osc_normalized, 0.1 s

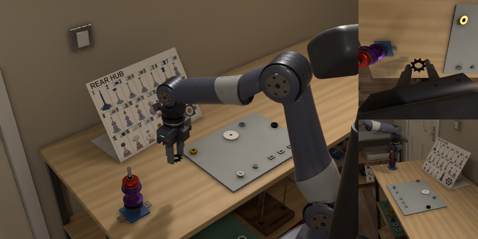R 498 162 148, 1 0 -100, 30 -95 0, 38. Base. Camera -348 741 938, 69 -49 -54, -60 -80 -4

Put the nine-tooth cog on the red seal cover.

[0.008, 0.132, 0.076, -0.002, -0.006, 0.011, 1.00, 0.000, 0.000, 0.000]
